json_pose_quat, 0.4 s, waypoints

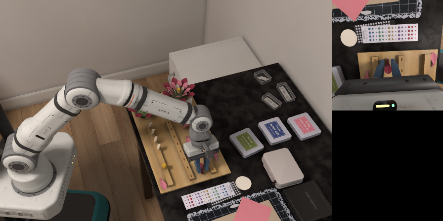R 678 30 41, 9 -19 -98, -90 -43 0, 19. Base. Camera 642 -741 1258, -7 64 -76, 100 9 -2
{"arm": {"position": [0.678, 0.030, 0.041], "rotation": [0.057, 0.842, -0.529, 0.090], "gripper": 0.019}, "base": [0.000, 0.000, 0.000]}

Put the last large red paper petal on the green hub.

{"arm": {"position": [0.661, 0.068, 0.054], "rotation": [0.078, 0.837, -0.527, 0.125], "gripper": 0.032}}
